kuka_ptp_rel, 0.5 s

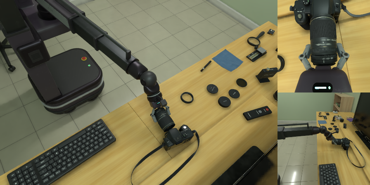R joints 81 174 199 -12 -47 22, 174 -980 60, -4 -70 -71, -99 13 -7, 63. Torso joints 433. Camera -204 -1237 889, 37 43 -82, 81 -59 5

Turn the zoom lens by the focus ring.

PTP_REL {A1 1.09, A2 -10.5, A3 -11.1, A4 10.37, A5 0.04, A6 30.95}
GRIP(53.1)
SET_torso({t1 1.5})
